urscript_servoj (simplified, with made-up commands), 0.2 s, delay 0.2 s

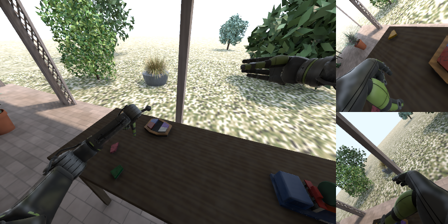R joints 64 49 -17 112 -114 67 -77, 534 -199 479, 40 90 -15, 91 -42 -8, 96, tips 15 -12 123, 21 106 124, 4 106 125, -13 107 122, -28 104 102. L joints 54 33 -46 87 19 -105 77, 576 299 72, -3 2 -100, -62 -78 0, 44, tips 15 -6 124, 15 -87 125, 7 -43 74, -10 -40 66, -21 -39 60. Torso joints 400. Base. Camera 109 10 567, 81 10 -58, 12 -99 0
right: servoj([1.1257, 0.8637, -0.3048, 1.9531, -1.9810, 1.1731, -1.3369])
right: rq_move(0)
right: set_thumb([0.015, -0.012, 0.123])
right: set_index([0.021, 0.106, 0.124])
right: set_middle([0.004, 0.106, 0.125])
right: set_ring([-0.013, 0.107, 0.122])
right: set_little([-0.028, 0.104, 0.102])
left: servoj([0.9421, 0.5788, -0.8097, 1.5266, 0.3346, -1.8345, 1.3489])
left: rq_move(138)
left: set_thumb([0.015, -0.006, 0.124])
left: set_index([0.015, -0.087, 0.125])
left: set_middle([0.007, -0.043, 0.074])
left: set_ring([-0.010, -0.040, 0.066])
left: set_little([-0.021, -0.039, 0.060])
set_torso([0.400])
set_base([0.000, 0.000, 0.0000])

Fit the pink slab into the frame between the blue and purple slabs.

right: servoj([1.1263, 0.8631, -0.3055, 1.9523, -1.9819, 1.1733, -1.3368])
left: servoj([0.8814, 0.7657, -0.8340, 1.7291, 0.4048, -1.8734, 1.1355])
left: rq_move(140)
left: set_thumb([0.015, -0.007, 0.124])
left: set_ring([-0.010, -0.040, 0.065])
left: set_little([-0.021, -0.040, 0.059])
set_base([0.000, 0.000, -0.0002])
